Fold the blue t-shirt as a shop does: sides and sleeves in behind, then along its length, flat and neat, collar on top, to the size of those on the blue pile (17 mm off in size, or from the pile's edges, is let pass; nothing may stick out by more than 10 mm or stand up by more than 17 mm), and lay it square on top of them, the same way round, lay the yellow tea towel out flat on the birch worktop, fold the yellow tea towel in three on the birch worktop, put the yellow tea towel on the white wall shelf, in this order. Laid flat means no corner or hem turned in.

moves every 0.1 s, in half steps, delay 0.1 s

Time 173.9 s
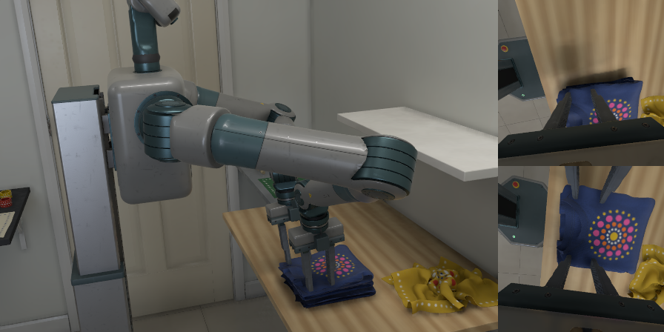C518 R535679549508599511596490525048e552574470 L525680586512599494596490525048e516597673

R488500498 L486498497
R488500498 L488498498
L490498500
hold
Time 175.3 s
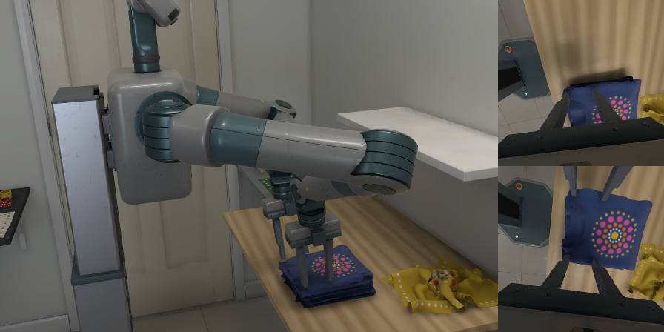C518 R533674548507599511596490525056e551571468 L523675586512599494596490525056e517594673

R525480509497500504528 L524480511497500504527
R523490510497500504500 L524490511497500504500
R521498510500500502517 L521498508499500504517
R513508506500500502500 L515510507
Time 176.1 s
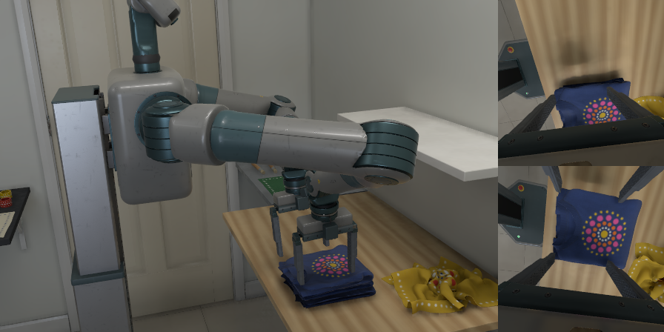C518 R539673550504599510597494525127e552568469 L529674588508599493597494525127e517592676

R498530502 L498530502
R498524502 L498524500
R498518500 L498518500
R498512500 L498512500
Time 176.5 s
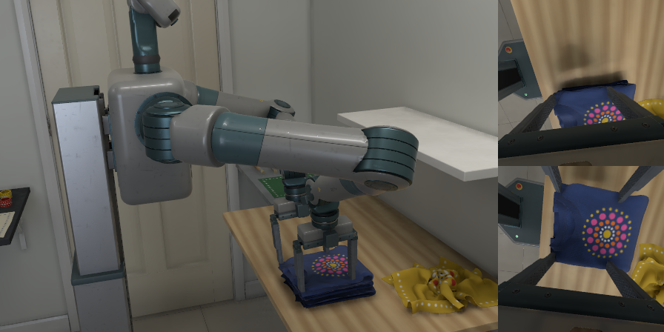C518 R539679550504599510597494525127e552571471 L529679588508599493597494525127e516595675

R498508500
R500504502 L500504502
R504502503 L504502503
R508502503 L508502503
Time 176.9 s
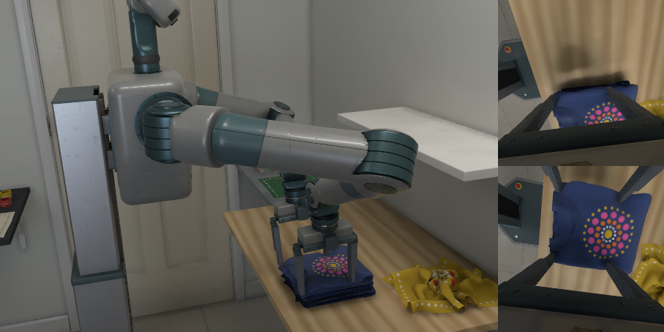C518 R539680550504599510597494525127e552572471 L529680588508599493597494525127e516596675

R509502504500500498496 L509500504500500498496
R509502504 L509500504
R509500504 L509500504
R509500504 L511500504
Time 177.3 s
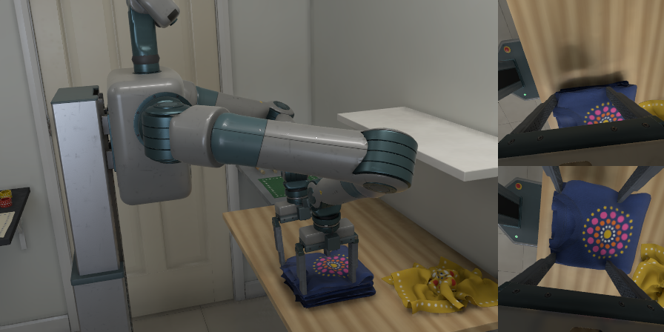C518 R540680550503599510597494525124e552572471 L530681588508599493597494525123e516596675

R511502504 L511500506
R509502504 L511500506
R509500504 L509500506
R508500503500500498497 L508500503
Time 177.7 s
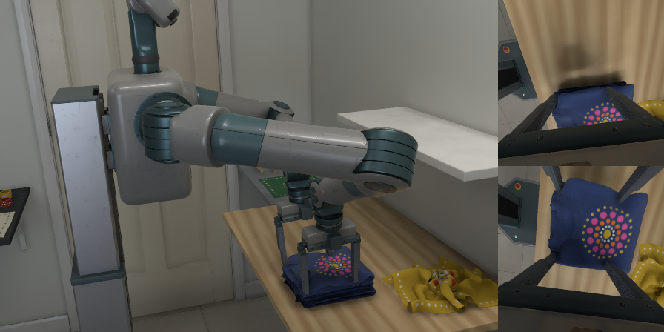C518 R542680550503599510597495525124e553572471 L531681589508599493597494525123e516596676

R506500501500500498490
hold
R500500500500500498509
hold
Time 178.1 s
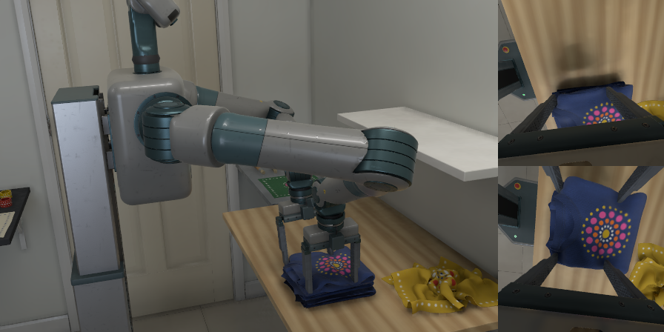C518 R543680551503599510597495525114e553571471 L532681589508599493597494525123e516596676

R498502502
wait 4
R498492500 L500492502
R496484499 L498484502
R496472499500500498500 L498472502
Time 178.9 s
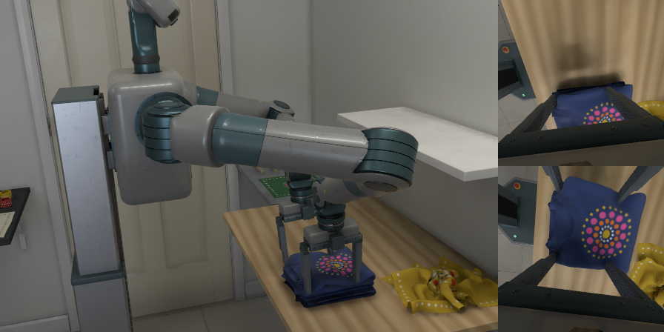C518 R543680551503599510597494525123e553571471 L532680589508599493597494525123e516596676

R494464501501500496493 L496464499500500498493e506474503
R496458501 L496458499e508470501
R496460501501500496470 L496460499500500498466
R498468502 L498468498500500498500
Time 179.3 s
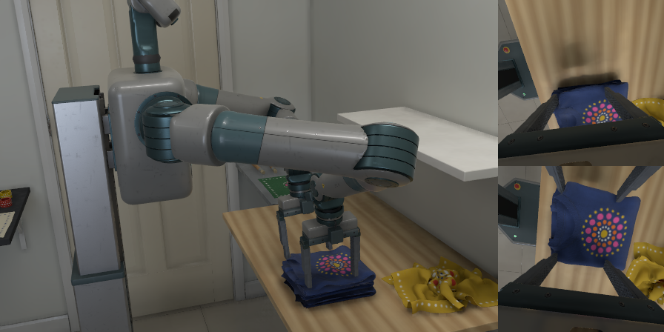C518 R543675551505599510597493525116e552568470 L532675589509599493597493525116e517592676

R497476504500500498472 L498476498501500496472
R497486504501500496500 L498488498
R495498503501500496488e503496507 L498498498501500496489
R495510503501500496500 L498508498501500496500
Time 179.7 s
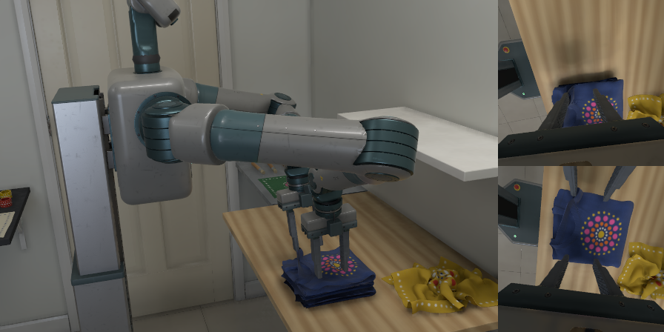C518 R543671551506599511596492525060e552566469 L532671588511599494597491525059e518589676

R495518503 L496518497
R495526503 L494526499
R496530501 L496530499
R496530501 L496530499
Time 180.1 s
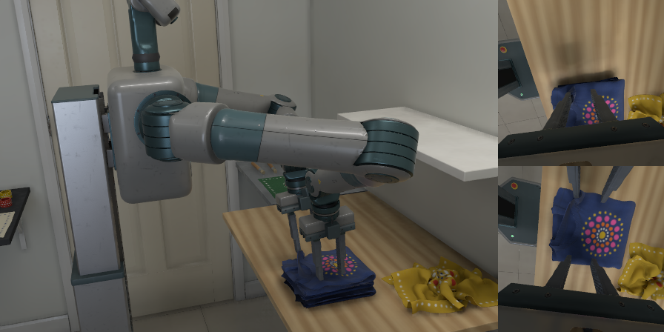C518 R542673551508599511596490525048e552567470 L532674588512599494596490525048e517591675

R496526499 L498526502
R498518502 L498518502
R498512500 L498512502
R494506501 L494506499
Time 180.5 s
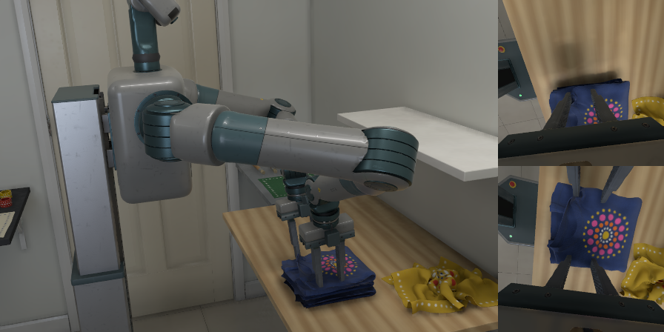C518 R542678551508599511596490525048e552571471 L532678588512599494596490525048e517594674

R490502498 L490504498
R486500497 L486502497
R486500497 L486500497
R486500497 L486500497
